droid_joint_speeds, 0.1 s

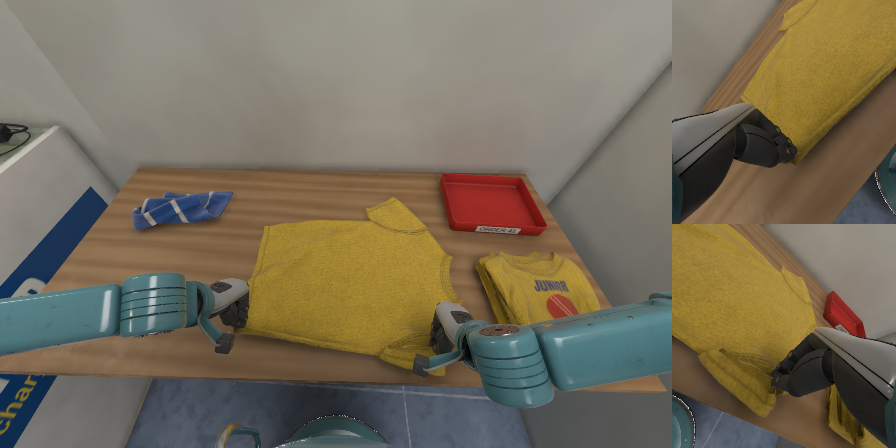R joints 66 52 -110 143 15 -91 111, 293 -191 44, -13 2 -99, 98 -18 -13, 0, tips 15 40 124, 21 48 125, 4 48 125. L joints 53 59 -83 136 30 -74 67, 330 191 51, -21 5 -98, -95 24 21, 0, tips 14 -47 123, 22 -48 125, 4 -46 124. Torso joints 328. Base. Head 0 50. Camera 138 0 580, 64 0 -77, 0 -100 0

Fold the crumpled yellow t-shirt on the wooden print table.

[0.20, 0.19, 0.18, 0.04, 0.37, 0.23, -0.25, 1.00, 0.000, 0.000, 0.000, 0.000, 0.000, 0.000, 0.000, 0.000, 0.000, 0.07, -0.03, 0.06, 0.01, 0.10, -0.09, 0.02, 1.00, 0.000, 0.000, 0.000, 0.000, 0.000, 0.000, 0.000, 0.000, 0.000, 0.000, 0.000, 0.000, 0.00, 0.00, 0.00]
